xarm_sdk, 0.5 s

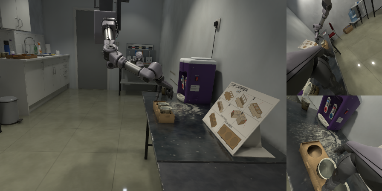R 423 -575 870, 0 -1 -100, 88 47 0, 96, tips 15 -13 123, 26 106 124, 5 106 125, -11 40 66, -27 38 59. L 301 82 923, 0 -14 -99, 3 99 -14, 71, tips 15 12 123, 26 -105 125, 5 -44 74, -11 -40 66, -27 -37 59. Base. Camera 140 -1762 1192, 12 96 -25, 99 -11 5
right.set_servo_cartesian([422.8, -575.4, 869.6, -179.9, 0.3, 118.1])
right.set_gripper_position(850)
right.move_thumb(14.7, -12.7, 122.8)
right.move_index(26.0, 106.0, 124.2)
right.move_middle(5.0, 106.0, 125.5)
right.move_ring(-11.3, 40.0, 66.0)
right.move_little(-27.1, 37.7, 59.3)
left.set_servo_cartesian([301.0, 82.2, 923.3, -171.8, 0.1, 178.4])
left.set_gripper_position(632)
left.move_thumb(14.8, 12.1, 122.8)
left.move_index(25.9, -104.9, 124.6)
left.move_middle(5.0, -43.6, 73.9)
left.move_ring(-11.3, -40.1, 65.8)
left.move_little(-27.0, -37.3, 59.4)
base.move(0.0, 0.0, 0.0)

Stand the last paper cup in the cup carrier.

right.set_servo_cartesian([440.4, -506.2, 892.4, -180.3, 0.2, 124.4])
right.move_thumb(14.8, -11.9, 122.9)
right.move_index(26.1, 105.9, 124.3)
right.move_middle(5.0, 105.8, 125.2)
right.move_ring(-11.5, 39.9, 66.1)
right.move_little(-27.0, 37.7, 58.9)
left.set_servo_cartesian([300.9, 82.0, 923.6, -171.8, 0.1, 178.4])
left.set_gripper_position(633)
left.move_thumb(15.2, 11.7, 122.7)
left.move_index(26.2, -104.4, 124.6)
left.move_middle(5.0, -44.1, 73.4)
left.move_ring(-11.6, -40.2, 65.6)
left.move_little(-27.1, -37.1, 59.2)
base.move(0.0, -0.1, 0.0)
